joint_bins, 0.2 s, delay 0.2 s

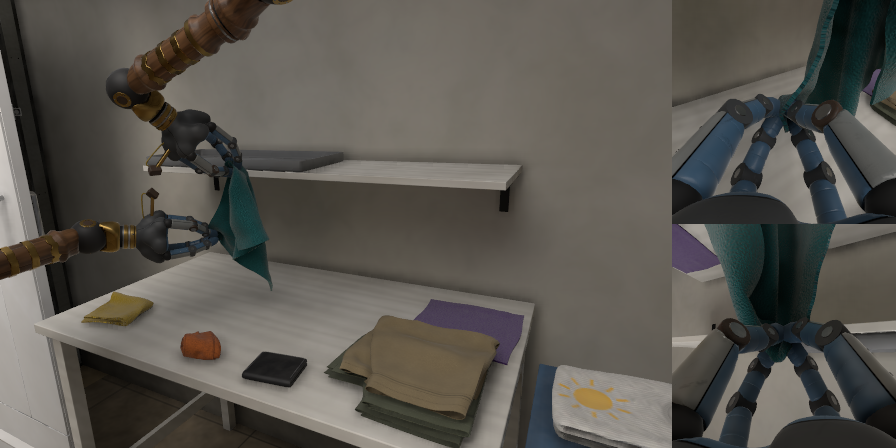R joints 23 97 -114 120 43 -94 82, 698 -84 407, 69 -29 -66, 71 47 53, 6, tips 0 -11 177, 10 -1 178, -1 14 177, -20 1 178. L joints 21 -9 -27 101 65 -34 68, 697 5 223, 79 -59 -15, -31 -61 73, 2, tips 0 10 180, 14 -2 181, 2 -11 180, -12 3 182. Torso joints 543. Base. Camera -153 -836 545, 85 46 -25, 47 -88 -3

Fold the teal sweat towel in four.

137 134 122 136 116 146 120 0 128 128 128 128 128 128 128 128 128 128 128 128 129 129 129 135 116 117 143 0 128 128 128 128 128 128 128 128 128 128 128 128 126 128 128 128
